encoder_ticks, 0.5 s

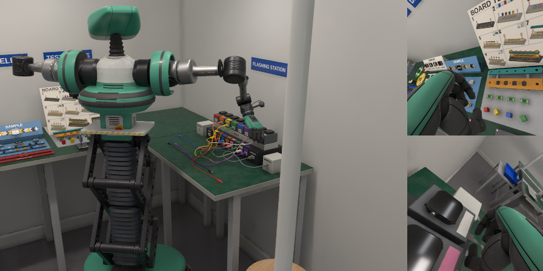R joints 55 104 -88 103 -109 87 -32, 172 -616 109, -3 3 -100, -81 -59 1, 8, tips 18 30 106, 18 64 108, 6 43 74, -10 41 64, -22 39 59. L joints 101 78 -105 130 -122 107 -56, 374 361 247, -1 1 -100, -25 -97 0, 8, tips 18 -31 107, 18 -64 108, 6 -44 75, -10 -40 66, -21 -39 59. Torso joints 344. Base. Camera -1654 -577 763, 94 11 -32, 12 -99 0
2670,3231,1046,3215,812,3039,1689,8,18,30,106,18,64,108,6,43,74,-10,41,64,-22,39,59,3201,2932,858,3525,660,3267,1413,8,18,-31,107,18,-64,108,6,-44,75,-10,-40,66,-21,-39,59,344,0,0,2048

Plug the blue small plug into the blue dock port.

2669,3241,1048,3232,812,3042,1695,7,18,31,106,18,63,108,6,43,74,-10,41,67,-21,39,59,3201,2933,858,3525,660,3267,1413,9,18,-30,107,18,-64,108,6,-44,75,-10,-40,65,-22,-39,59,344,0,0,2048
